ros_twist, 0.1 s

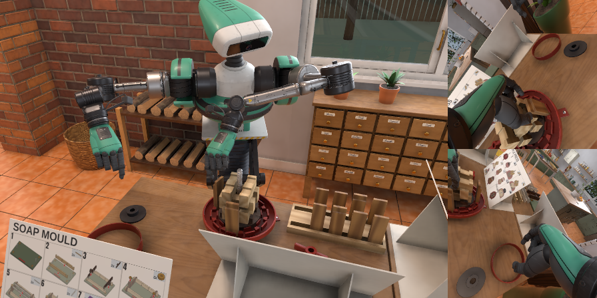R 506 -368 1052, 1 1 -100, 86 51 1, 28, tips 15 17 124, 15 77 125, 6 43 74, -10 40 66, -21 39 60. L 433 -77 986, 6 5 -100, -79 62 -2, 28, tips 15 -17 124, 15 -76 125, 6 -44 73, -10 -41 64, -22 -40 57. Base. Camera 1321 -72 1598, -86 2 -51, 3 100 -2

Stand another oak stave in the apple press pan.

right_twist: {linear: {x: 0.000, y: 0.000, z: 0.000}, angular: {x: 0.00, y: 0.00, z: 0.00}}
right_gripper: {position: 0.028}
right_thumb: {thumb_x: 0.000, thumb_y: 0.000, thumb_z: 0.000}
right_index: {index_x: 0.000, index_y: 0.000, index_z: 0.000}
right_middle: {middle_x: 0.000, middle_y: 0.000, middle_z: 0.000}
right_ring: {ring_x: 0.000, ring_y: 0.000, ring_z: 0.000}
right_little: {little_x: 0.000, little_y: 0.000, little_z: 0.000}
left_twist: {linear: {x: -0.017, y: 0.168, z: 0.085}, angular: {x: -0.03, y: 0.06, z: -0.56}}
left_gripper: {position: 0.028}
left_thumb: {thumb_x: 0.000, thumb_y: 0.000, thumb_z: 0.000}
left_index: {index_x: 0.000, index_y: 0.000, index_z: 0.000}
left_middle: {middle_x: 0.000, middle_y: 0.000, middle_z: 0.000}
left_ring: {ring_x: 0.000, ring_y: 0.000, ring_z: 0.000}
left_little: {little_x: 0.000, little_y: 0.000, little_z: 0.000}
cmd_vel: {linear: {x: 0.000, y: 0.000}, angular: {z: 0.00}}
